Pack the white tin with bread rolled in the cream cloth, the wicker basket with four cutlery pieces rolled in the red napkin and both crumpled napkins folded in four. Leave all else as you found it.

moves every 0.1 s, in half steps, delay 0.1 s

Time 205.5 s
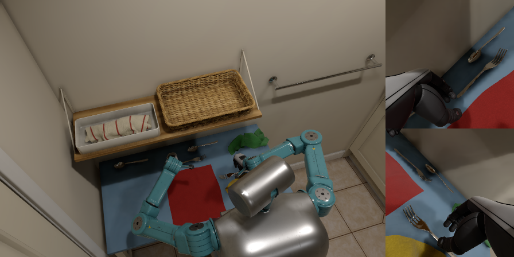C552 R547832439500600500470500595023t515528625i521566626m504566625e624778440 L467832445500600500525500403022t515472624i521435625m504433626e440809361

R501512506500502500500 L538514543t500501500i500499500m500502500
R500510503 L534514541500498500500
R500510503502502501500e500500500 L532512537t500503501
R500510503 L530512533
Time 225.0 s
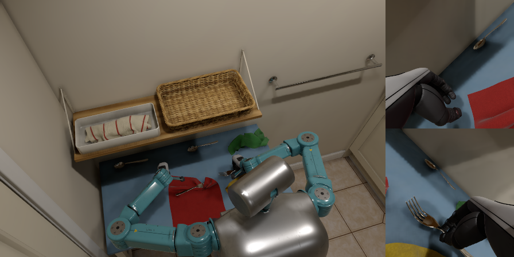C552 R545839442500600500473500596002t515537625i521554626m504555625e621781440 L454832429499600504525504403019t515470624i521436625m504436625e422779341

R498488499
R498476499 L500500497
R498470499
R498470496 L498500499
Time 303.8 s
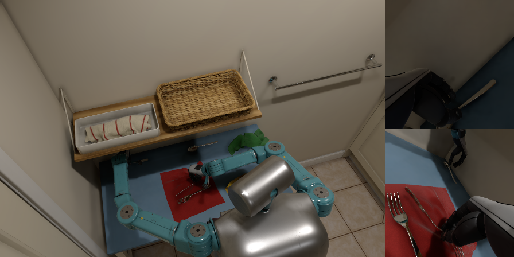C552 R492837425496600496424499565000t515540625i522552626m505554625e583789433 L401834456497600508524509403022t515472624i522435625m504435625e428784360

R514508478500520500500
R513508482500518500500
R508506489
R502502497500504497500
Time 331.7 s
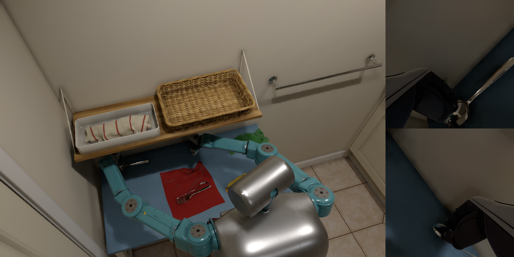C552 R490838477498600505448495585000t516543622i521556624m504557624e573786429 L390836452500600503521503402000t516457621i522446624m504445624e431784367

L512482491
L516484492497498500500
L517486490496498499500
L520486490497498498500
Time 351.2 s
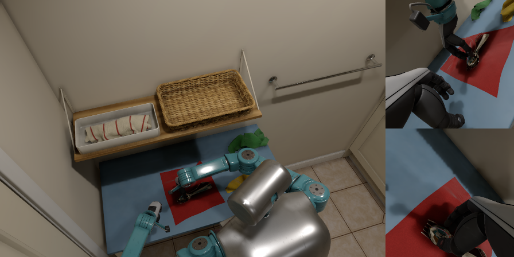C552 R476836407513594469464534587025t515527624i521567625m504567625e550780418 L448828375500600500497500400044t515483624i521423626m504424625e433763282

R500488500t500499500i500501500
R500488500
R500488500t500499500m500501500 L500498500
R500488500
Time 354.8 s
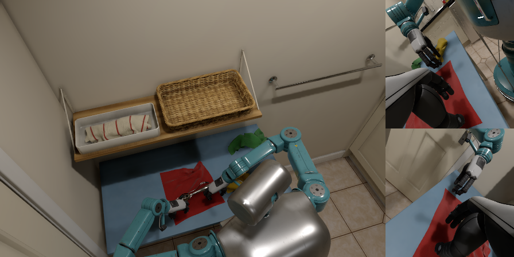C552 R516832402500600500404500473043t515518624i521576625m504576626e602778445 L472833380500600500415500448044t515483624i521423626m504424625e425778304

R504512499500496500500 L503510500
R504514499500496500500 L503510500
R501514499500496500500 L503510500
R501516499 L503512500
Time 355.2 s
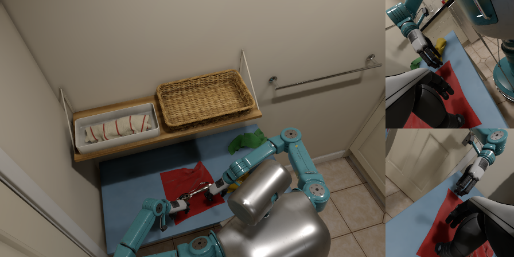C552 R517834401500600500404500471043t515518624i521576625m504576626e603780445 L473835380500600500415500448044t515483624i521423626m504424625e425778304

R501514499e500502500 L500512500
R500508500 L500506500
R500502500 L500502500
hold
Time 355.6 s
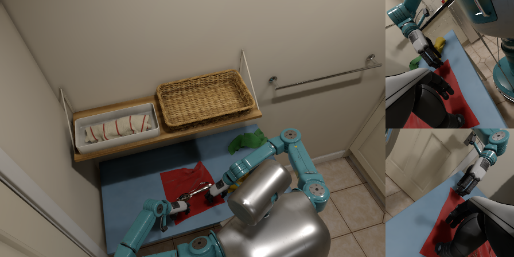C552 R517837401500600500405500470043t515518624i521576625m504576626e603780444 L473837380500600500415500448044t515483624i521423626m504424625e425779304

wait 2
R497502500 L501502501
R497506500 L504506501
R496510499 L504510501499502499500
R496512499 L504510501
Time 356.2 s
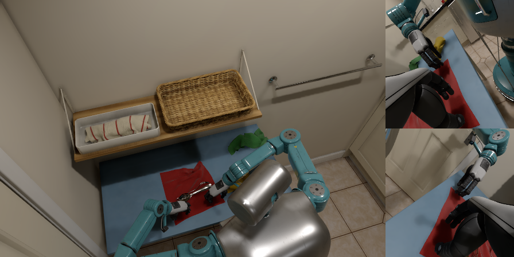C552 R517838401500600500405500470043t515518624i521576625m504576626e602781444 L474838380500600500414500449044t515483624i521423626m504424625e425780305

R494512497 L506510503
R494510497 L506510503
R496510499 L506510503
R496510499 L504510501500502500500
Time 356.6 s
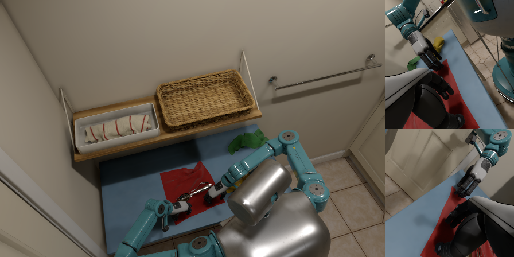C552 R516840400500600500405500470043t515518624i521576625m504576626e601783444 L475840381501600500414500449044t515483624i521423626m504424625e425781306

R496510499 L504512501
R496512499 L504512501
R497512500 L501512501
R499510499 L501510501
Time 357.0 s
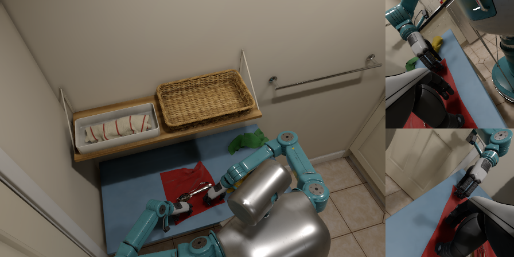C552 R515843400500600500405500470043t515518624i521576625m504576626e600785443 L475842381501600500414500449044t515483624i521423626m504424625e425782307

R499510499 L500510500
R500508500 L500508500
R500506500 L500506500
R501504501 L500504500
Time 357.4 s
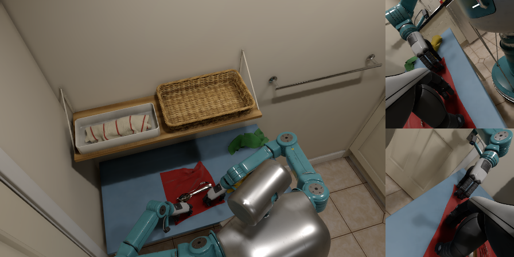C552 R515844400500600500405500470043t515518624i521576625m504576626e600786443 L475844381501600500414500449044t515483624i521423626m504424625e425783307

R500504500
L500502500
hold
hold
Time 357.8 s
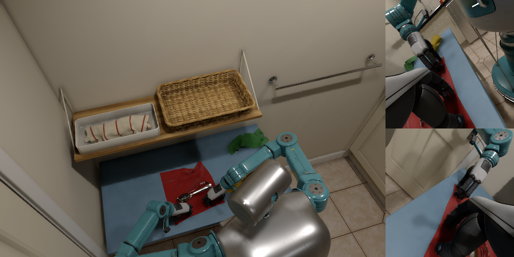C552 R515845400500600500405500470043t515518624i521576625m504576626e600786443 L476845381501600500414500449044t515483624i521423626m504424625e425783307

hold
R500502500
R500504500 L500504500
R500506500 L500506500
R501508501m500501500 L500508500
hold
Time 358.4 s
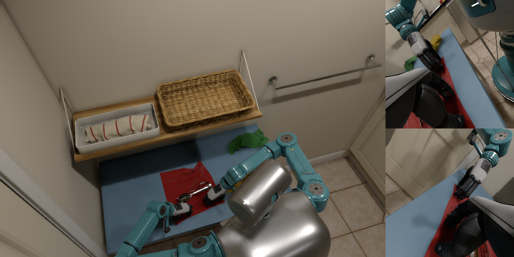C552 R515845400500600500405500470044t515517624i521576625m504575625e600786443 L476845381501600500414501449044t515483624i521424625m504424625e425783307

R501508501 L499508499
hold
hold
Rt500500501 Lt501500501
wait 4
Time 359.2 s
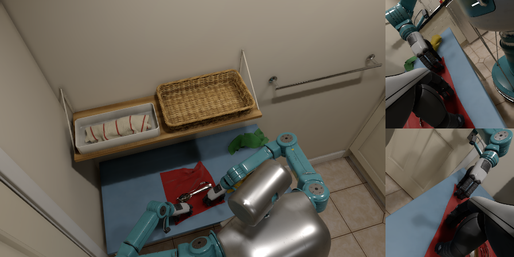C552 R515845400500600501405500470043t515518625i521576625m504576625e600786443 L476845381500600500414500449043t515482625i521424625m504424625e425783308

R500508500 Li501500500
R500508500499500499500
hold
Rm499501500 Li500499500
hold
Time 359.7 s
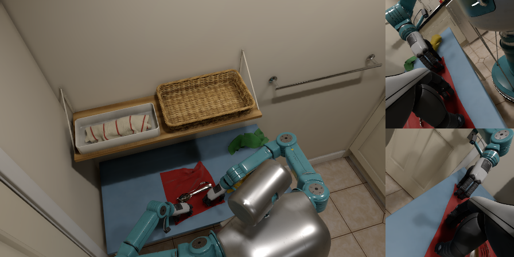C552 R515845400501600500405501470043t515518625i521576625m504576625e599786443 L476845381500600500414500449043t515482625i521424625m504424625e425783308

Rt501503499i500498500m500499500 L500508500t501497500i500502500m500502500
Rt501505499 Lt501495499i500503500m500501500
R499508501t502518496i500490498m501495499 L501508501t501481496i499511498m500505499
R497508500t503530492i500481496m500490498 L503508500t503468490i499520495m501510497
R497508500t503534487i499476493m500487496 L501508501t503465487i499525493m501513496
R500508500t502524490i499478494m500489497 L500506500t502478491m500511497
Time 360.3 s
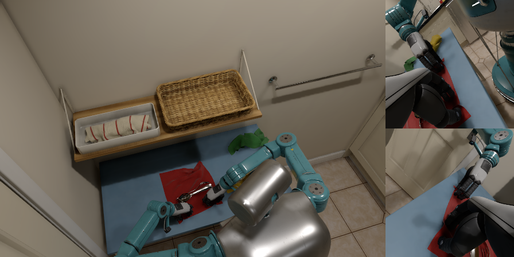C552 R514845400500600500405500470011t517541619i521565623m504568623e599787443 L476846381501600500414501449008t517458619i521438622m504432623e425784308

R499506499t500509497i500489497m500493499 L501504501t501492498i500509498m500507499
R499506499t500503501i500492499m500497501 L503506500t500497500i500508499m500503501
R499508499t499499502i500495499m500499501 L504508501t500502502i500505500m500500502
R499508499t499496503i500497500m500500501 Lt500504503i500503500
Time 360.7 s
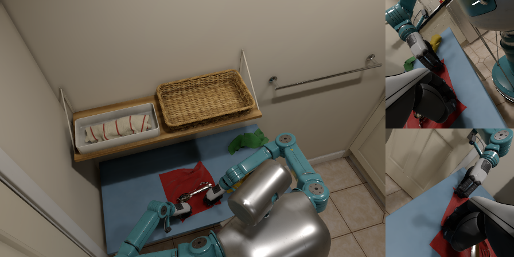C552 R514846400500600500405500470000t517547618i521559623m504561623e599787443 L477846382501600500414501449000t516454618i521442623m504441622e425784308

R497508500t499496502i500498500m500500501 L503508500t500504503i500501500m500499501
R497508500t500495502i500500501 L503508500t500505503i500499501
R499508499t500492503i500503502m500501502 L503508500t500507503i500496502m500498502
R499508499t499490504i500506503m500503503 L501510501t499510503i500494503m500497502
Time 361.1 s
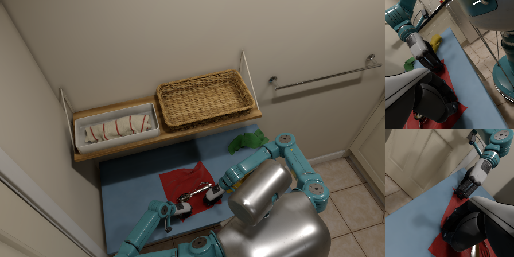C552 R513846399500600500405500470001t516541621i521556623m504559623e598787443 L477846382501600500414501449001t516459621i521444623m504440623e425784309

R496508499t499492503m500502502 L501510501t500508503i500495503m500498502
Rt500498501i500504501 L501510501t500504502i500495502
R499510501t501505499i500499500m500499500 L501510501t500498500i500498500m500500501
R497510500t501511497i500495499m500497499 L501510501t501491498i500503499m500502500
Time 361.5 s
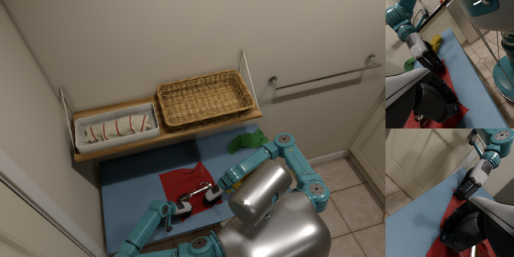C552 R512845399500600500405500470008t515537623i520559624m504560624e597787443 L478845383501600500414501449005t516462623i521443624m504440624e425785310

Rt502516494i500491497m500495498 L503508500t501487496i500507498m500504499
R499508501t502518493i500489496m500494498 L504508501t502482492i500510496m500505498
R499508501t502519491i499488495m500494498 Lt502481492i499511496m500505498
R497508500t503522489i499485494m501494498 L504508501t502480491i499512495m500504498
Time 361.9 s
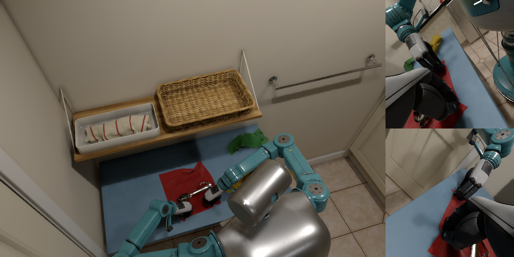C552 R512845399500600500405500470000t516543622i521556624m504556623e597787443 L478846383501600500414500449000t516457622i521444623m504445623e425785310

R497508500t504525487i499483493m501493497 Lt503477489i499515494m500504499
R497508500t505528485i499481492m501492497 L504508501t504471484i499520491m500506497
R497508500t505528484i499481491m500492496 L504508501t504470483
R499508499t505529484i498481491m500491496 L504508501i498521491m500505498
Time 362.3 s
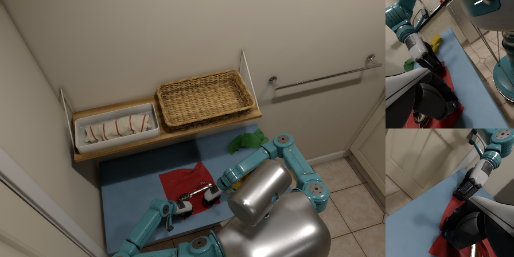C552 R511845399500600500405500470000t516544622i522553623m505555623e596787442 L479846383501600500414501449000t516456622i522445624m504448622e425786311

R497508497 L504508501
Lt505470483m501506497
R496508501i499481490 L503508500i497518491m501507497
Rt505530483 Lt506470483
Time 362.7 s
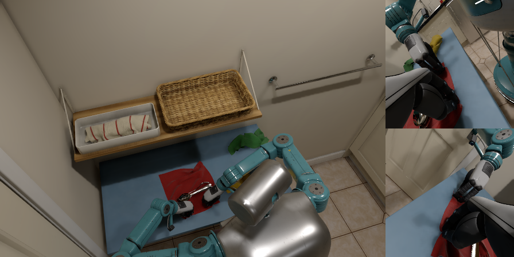C552 R511845398500600500405500470000t515544622i520553624m504554623e595787442 L480846384501600500414501449000t514455622i522448623m504447623e425786311

Lm500508497
Rm500491495 Li497518491
R500506500
Lt506470483
Rm501491496 Lm501508496
Li498519490
hold
Ri498480490
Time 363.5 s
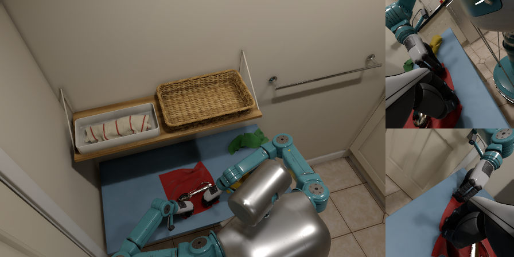C552 R510845399500600500405500470000t515545622i521553624m504554624e595787442 L480846384501600500414501449000t514455622i521448624m505447623e425786311

R500504500 L499506501499500501500
R499500501499500499500 L499502501497500500500
R497494503494500497500t505530483m501491495 L497496503496500499500
R496488504492500497500 L497490506493500499500
R497482506492500497500m500490495 L499484507490500496500
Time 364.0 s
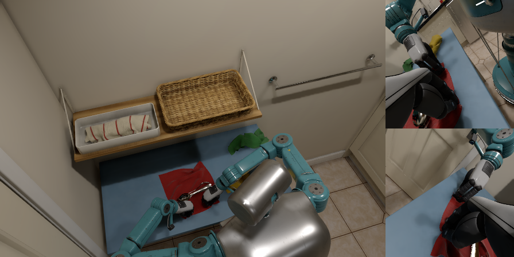C552 R510845399502600497405501470000t515545622i521554624m505554624e595786442 L480845384501600497414500449000t514454622i521448624m505447623e425786313

R499480507489500497500 L499482507487500496500
R497480511484500496500 L496480510484500496500
R496478516479500493500t505530483 L494478514480500494500
R494474520476500490500 L493476518476500490500
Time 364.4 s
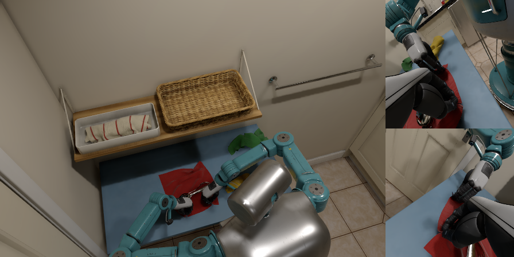C552 R510840400505599488405501470000t515545622i521554624m503553623e596784443 L479841385504599487414497450000t514454622i521448624m505446623e425787318

R491474523473500490500 L491476523473500490500
R490476524473500490500 L491478523475500491500
R491480523476500493500 L493480521476500493500
R493482521480500494500 L493484521479500493500
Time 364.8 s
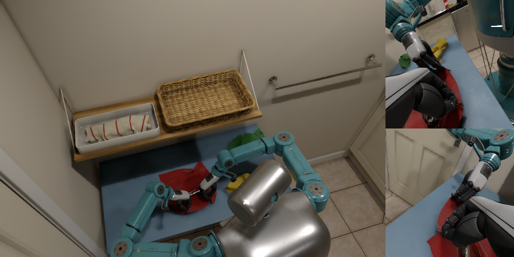C552 R508834405512594468405502469000t515545622i521554624m503553623e595785443 L477835389512594467413494451000t513454622i521448624m505446624e426788328

R493486521483500494500 L493486521483500494500
R493488521485502493500 L494490520484500496500
R493492521487500496500 L494490517487500496500
R493492518489500497500 L494492517489500497500
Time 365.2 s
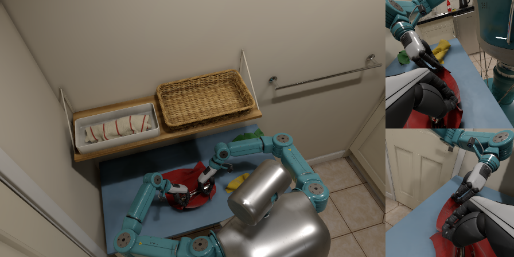C552 R507831408516589458405502470000t515545622i521554624m503553623e593787442 L476833393515589458413492451000t513453622i521448624m505446624e428789336

R494494517492500497500 L493494515492500497500
R496494513494500497500 L496496513494500497500
hold
hold
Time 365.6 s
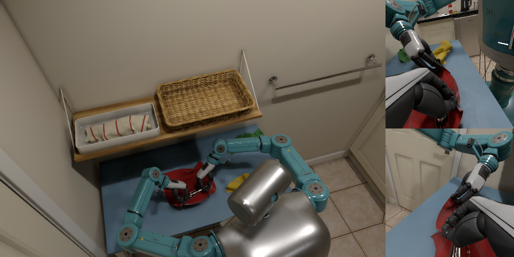C552 R506830411517587453405502469000t515545622i521554624m503553623e591787441 L475831395517586453413491452000t513453622i521448624m505446624e429789340

hold
hold
R503500506496500499500 L497500503497500500500
R507500510493500499500e504498501 L493498504494500500500
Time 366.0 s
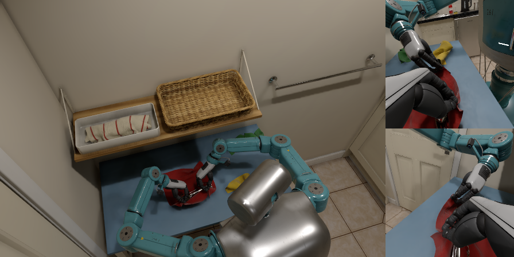C552 R506830412518586452405502469000t515545622i521554624m503553623e591787441 L475831395517586452413491452000t513453622i521448624m505446624e429789340

R507500516492500497500 L491496508492498497500
R505498520492500497500 L490496510490498496500
R503500523489500497500 L489498517490500496500
R500502525489500497500 L488498520489500497500
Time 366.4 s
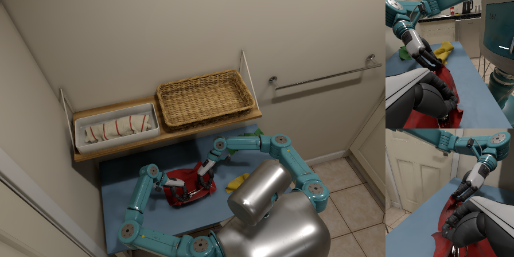C552 R507830415519582447405502469000t515546622i521554624m503553623e591788441 L473830397520582447413490452000t513453622i521448624m505446623e431790344

R495502527490500496500 L490500524487500496500
R493502527493500496500 L490502524487500496500
R493502527494500497500 L491502523489500497500
R493502524496500499500 L493502521492500497500
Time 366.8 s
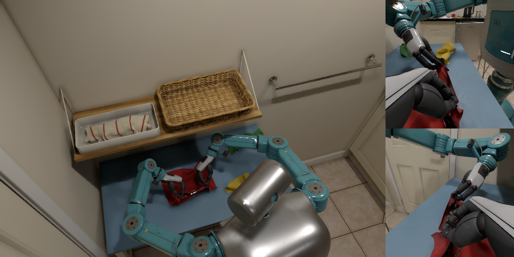C552 R506830421521578442405502469000t515546622i521554624m503553623e587789440 L471830402522577440413488453000t513453622i521449624m505446623e434790352

R494500514 L496500513
L499500504
hold
hold
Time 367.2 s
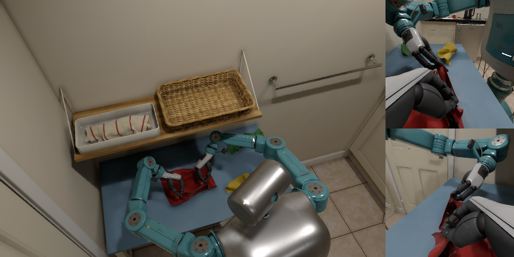C552 R505830422521578441405502469000t515546622i521554624m503553623e585789439 L471830404523575438412488453000t513453622i521449624m505446623e436790354

hold
R499504507499500499500 L497502506497500500500
R497506514 L496504513496500499500
R494508517497500500500 L496508518494500497500
R494510520497502500500 L496510518493500499500
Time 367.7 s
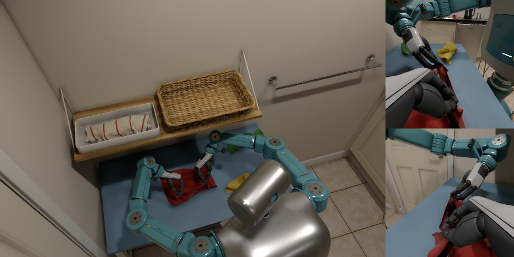C552 R505831424522577440405503469000t515546622i521554624m503553623e583789438 L470831405523574437412488453000t513453622i521449624m505446623e438790357

R494512520 L493510518493502499500
R494512520499500499500 L493512518493500499500
R493514518 L493512518494500497500
R493516518 L494514517494500497500
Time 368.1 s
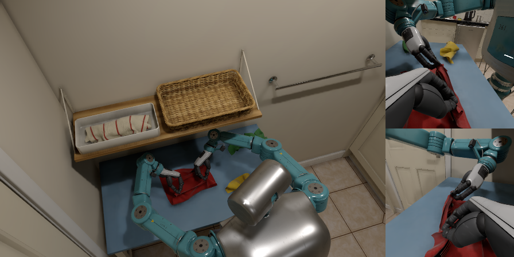C552 R504833428522576439405503469000t515546622i521554624m503553623e578790436 L469833409524570433412487454000t513453622i521449624m505446623e442791364

R494516517 L494516517
R496516516503500500500 L496516516497500500500
R496516513504500501500 L496514513497500500500
R496516510504500501500 L497514508
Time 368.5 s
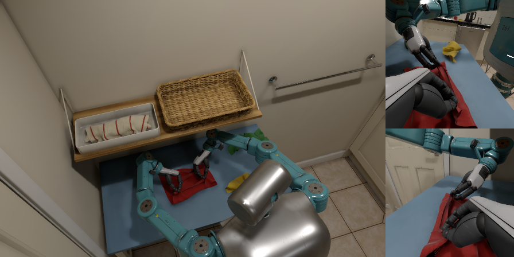C552 R502837432522577440405503469000t515546622i521554624m503553623e573790434 L468836412525568431412487454000t513453622i521449624m505446623e448791370

R497516508504500501500 L499514507
R499514507 L497512506499500501500
R499508504
hold
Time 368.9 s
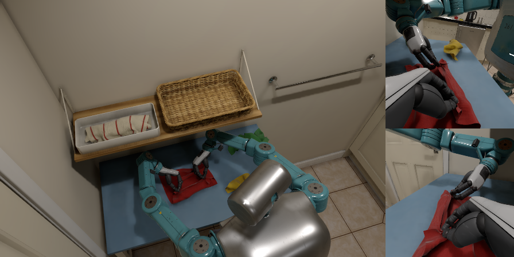C552 R502840433521578441405503469000t515546622i521554624m503553623e571791433 L467838414525567430412486455000t513453622i521449624m505446623e451791373

L500500500
hold
hold
R500502503501500501500 L500502503501500499500
R499504504503500500500 L499504504
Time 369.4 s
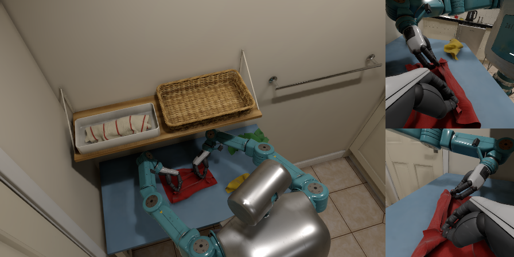C552 R502840434521578442405502469000t515546622i521554624m503553623e571790433 L467838414525567430412486455000t513453622i521449624m505446623e451791373

R499506504504500501500 L499506507503502500500
R497506506504500501500 L497506508504502501500
R497506506504500501500 L497506508506500500500
R497506506504500501500 L497506508506500500500
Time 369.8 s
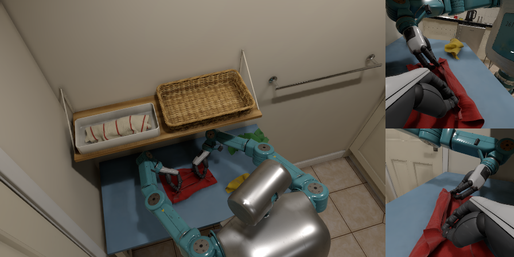C552 R501841435520580444405502469000t515546622i521554624m503553623e570790432 L466840416525569432412488455000t512450620i521450623m505446624e453791375

R499506504504500501500 L497508508504500501500t507475485m500510495
R499504504 L499506507504500501500t503506504i500499502m499502501
R500502503
Lt503503503i500502501m500504501
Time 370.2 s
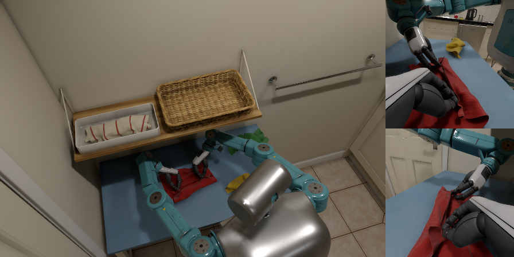C552 R501842436520581445405502469000t515546622i521554624m503553623e570790432 L466841417525571434412488454000t513454623i521447625m504446625e455791376

R500500500 Lt502499501i500505499m500505500
Rt505526485i498481491m502492496 Li500506499m501506500
R501500501t503513494i499489496m502497499 Lt503493497i499507497m501505497
R504500501t501494501i499502500m501505501 L497500500t505477490i498517492m501509494
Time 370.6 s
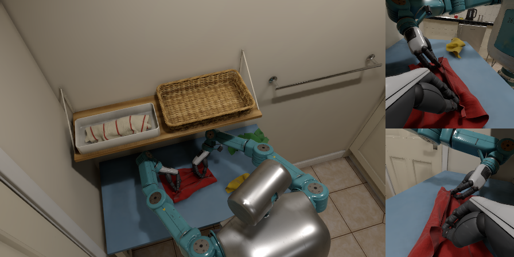C552 R501842436520581445405502469000t516545622i522553624m504553624e570790432 L466841417525571434412488454000t513455625i522451625m504449627e455791376

R506500503t500488502i499507501m500507501 L496498501501500501500t507464481i496524487m501514491
R506500503501500501500t500486502i499508501m500508501 Lt508462479i498525486
R506498503t500487502i500508501m500507501 L497498503503500503500t509464480
R507498504503500500500t500493501 L494496503504500501500t508467481i497522487m501516491
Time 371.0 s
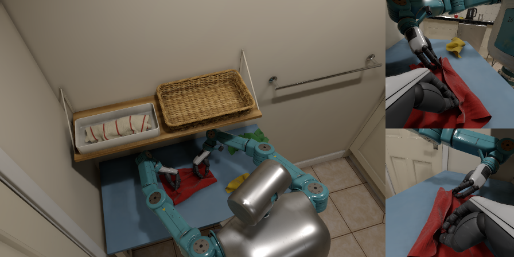C552 R502842436519582446405502469018t515530624i521563625m504563625e572791433 L465841417523572435412488454000t512450623i521454624m504448626e454790375

R506498506503500500500t500496500i500505500m500504500 L494494503504500501500
R506496506504500501500t500497500i500504500m500504500 L494494503506500503500t507471484i497519489m501514492
R507492507506500503500t500496500i500504500m500505500 L493490504508500503500t505486493i499508496m500507495
R508486509508500503500t500496500i500504500m500504500 L490486504513498504500t504505500i500494501m501500498
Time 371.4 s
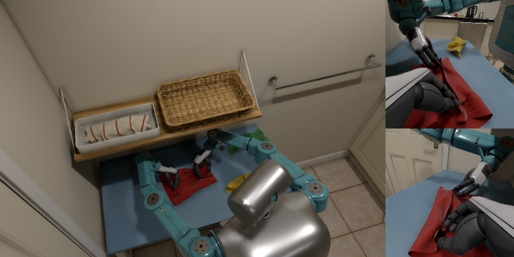C552 R504841438518584449405502469027t515526624i521568625m504568625e575790435 L464839418522576439412488454000t512450623i522454624m503448626e451789373

R508480511511500503500t500496500i500504500m500504500 L489480506517498506500t503517502i500486502m501491500
R506476511513500504500t500496500i500504500m500504500 L487476504521500507500t503511502i499493501m500498500
R504476510514500506500 L487476507524500507500t503514502i501489501m500494500
R500478511517500506500t500497500i500503500m500503500 L489480511524500507500t501505500i499496500m501498499
